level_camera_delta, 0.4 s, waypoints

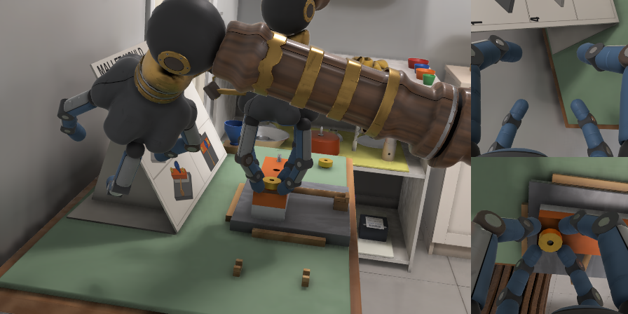R 89 373 992, 1 100 -1, 73 0 68, 38, tips 0 -29 179, 29 0 179, 0 29 179, -29 0 179. L -138 279 845, -34 65 68, 94 25 22, 99, tips 0 59 179, 59 0 179, 0 -59 179, -59 0 179. Camera 470, 3 32 95, 100 -8 0

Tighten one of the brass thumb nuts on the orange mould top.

R500499501500553500488t500507500i491500500m499497500r509501500 L500500500500500499501t500501500i500500500m501500500r500500500
